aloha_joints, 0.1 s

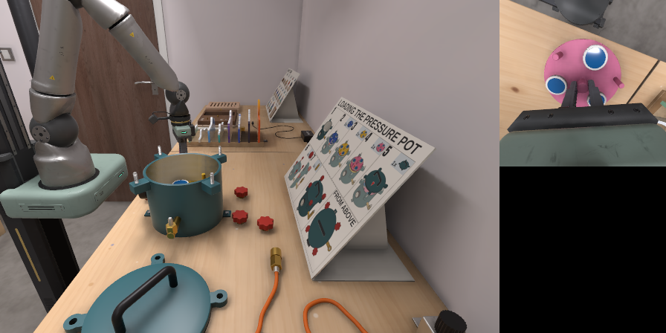R joints 3 15 27 132 -12 35 9, 375 133 31, 0 0 -100, -41 91 0, 21. Torso joints 480. Base. Camera 619 -741 396, 0 91 -42, 100 1 1
[0.045, 0.266, 0.464, 2.302, -0.202, 0.613, 0.150, 0.19, 0.480, 0.000, 0.000, 0.000]

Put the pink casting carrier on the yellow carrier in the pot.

[0.045, 0.264, 0.464, 2.303, -0.202, 0.613, 0.150, 0.01, 0.480, 0.000, 0.000, 0.000]
